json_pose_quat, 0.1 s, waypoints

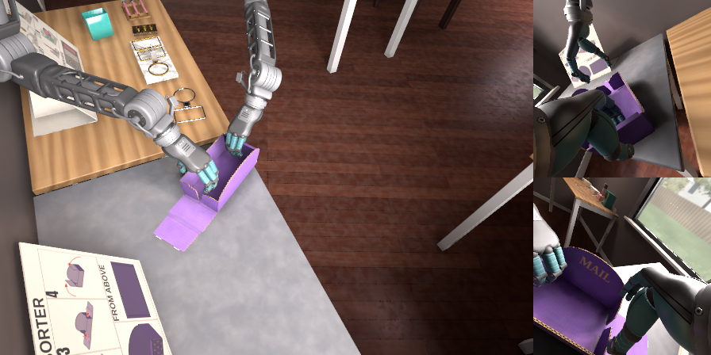R 425 -39 877, 4 3 -100, 87 48 5, 74, tips 10 -6 122, 21 84 125, 4 84 125, -12 85 122. L 329 129 812, 3 -4 -100, -46 89 -5, 44, tips 15 -17 124, 21 -76 125, 4 -76 125, -12 -76 121. Base. Camera 924 -209 1607, -46 36 -81, 53 84 7
{"right": {"position": [0.425, -0.039, 0.877], "rotation": [0.011, 0.507, 0.861, 0.021], "gripper": 0.074, "thumb": [0.010, -0.006, 0.122], "index": [0.021, 0.084, 0.125], "middle": [0.004, 0.084, 0.125], "ring": [-0.012, 0.085, 0.122]}, "left": {"position": [0.329, 0.129, 0.812], "rotation": [0.010, -0.238, 0.971, -0.024], "gripper": 0.044, "thumb": [0.015, -0.017, 0.124], "index": [0.021, -0.076, 0.125], "middle": [0.004, -0.076, 0.125], "ring": [-0.012, -0.076, 0.121]}, "base": [0.000, 0.000, 0.000]}

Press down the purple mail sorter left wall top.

{"right": {"position": [0.424, -0.040, 0.876], "gripper": 0.075}, "left": {"position": [0.336, 0.130, 0.838], "rotation": [0.012, -0.239, 0.971, -0.027], "gripper": 0.045}}
